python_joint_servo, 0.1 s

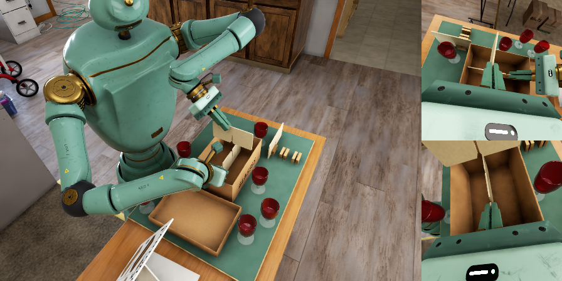R joints 71 33 -59 94 -105 85 -76, 511 -40 80, -13 72 -69, 99 17 -1, 2. L joints 123 15 -102 128 -159 120 82, 473 49 184, 72 11 -68, 16 -99 1, 2. Torso joints 243. Base. Camera 868 -468 759, -48 53 -70, 77 64 -4
right.servo_j([1.238, 0.580, -1.037, 1.637, -1.826, 1.492, -1.320])
right.gripper.move(0.002)
left.servo_j([2.152, 0.266, -1.787, 2.240, -2.774, 2.089, 1.425])
left.gripper.move(0.002)
torso.move(0.243)
base.move(0.000, 0.000, 0.000)

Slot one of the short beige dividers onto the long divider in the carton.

right.servo_j([1.235, 0.581, -1.036, 1.639, -1.827, 1.488, -1.315])
right.gripper.move(0.000)
left.servo_j([2.145, 0.258, -1.811, 2.236, -2.779, 2.075, 1.446])
left.gripper.move(0.000)
